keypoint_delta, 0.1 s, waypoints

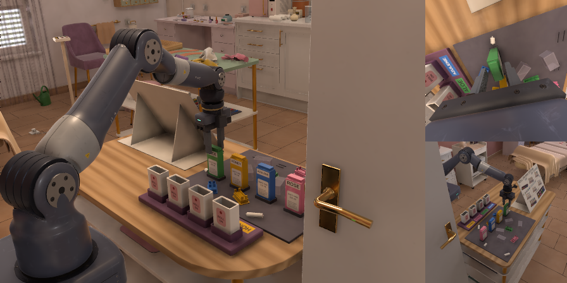R -20 533 1255, 0 100 0, 73 0 68, 40. Base. Camera 647, -2 38 93, 100 5 0

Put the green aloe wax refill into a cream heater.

R500505500500500500500500499 B501500500
